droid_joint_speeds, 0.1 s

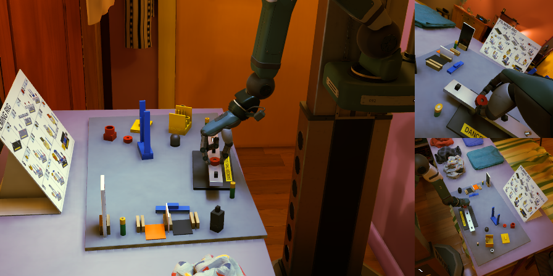R joints 80 40 132 -31 19, 167 -448 87, 20 -3 -98, -8 -100 1, 11, tips 10 28 124, 16 63 125, 7 45 63. Torso joints 715. Base. Camera 1562 -646 885, -88 11 -46, 11 99 4

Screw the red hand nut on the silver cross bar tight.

[0.03, 0.13, 0.15, -0.53, 0.95, 1.00, 0.000, 0.000, 0.000, 0.000, 0.000, 0.000, 0.000, 0.000, 0.000, 0.000, 0.000, 0.000, 0.00]
